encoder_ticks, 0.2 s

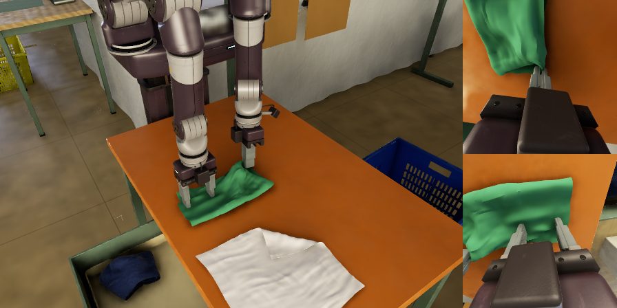R joints -1 58 21 106 4 -6 -3, 369 -188 814, 0 -1 -100, -1 -100 1, 60. L joints -35 51 32 99 0 -9 -64, 340 -10 826, 11 -8 -99, -98 16 -12, 2. Torso joints 808. Base. Camera 992 -461 1481, -67 41 -62, 54 84 -3
2042,2709,2288,3255,2089,1984,2018,60,1646,2624,2409,3177,2048,1942,1317,2,808,0,0,2048

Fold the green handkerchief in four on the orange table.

2044,2711,2291,3251,2060,1982,2044,60,1647,2595,2468,3225,2066,1779,1298,3,808,0,0,2048
